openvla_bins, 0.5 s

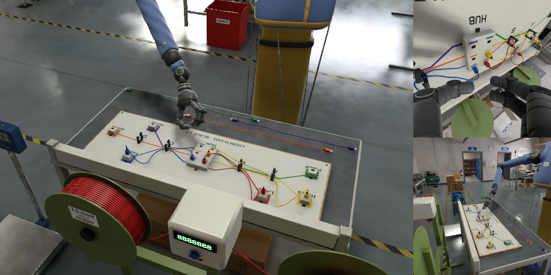R -67 -46 1658, 19 95 -23, 76 -29 -58, 27, tips 0 -26 159, 15 24 160, -15 24 160. Base. Camera 1184, 0 -76 -64

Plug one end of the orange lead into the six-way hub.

238 132 132 151 191 61 46 128 128 128 128 128 128 128 128 128 128 128 128
